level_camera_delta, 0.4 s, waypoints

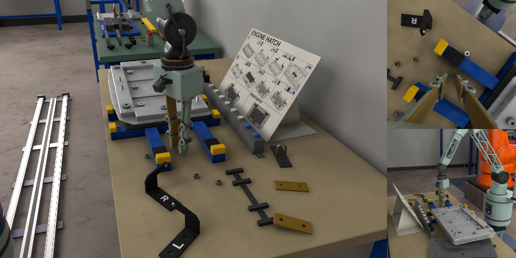R -43 524 870, 0 100 0, -67 0 74, 28. Camera 558, 0 48 88, 100 0 0

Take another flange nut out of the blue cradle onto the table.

R500510500500495500500
